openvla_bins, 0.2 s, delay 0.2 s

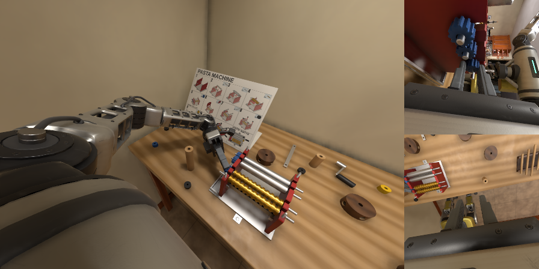R 371 25 56, 0 74 67, 77 43 -48, 31. L 81 109 454, 31 76 -58, -20 -54 -82, 23. Base. Head 40 42. Camera 1322, 0 -74 -67

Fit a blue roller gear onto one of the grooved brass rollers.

128 128 128 128 128 128 72 131 129 127 128 128 128 0 128 128 128 128 128
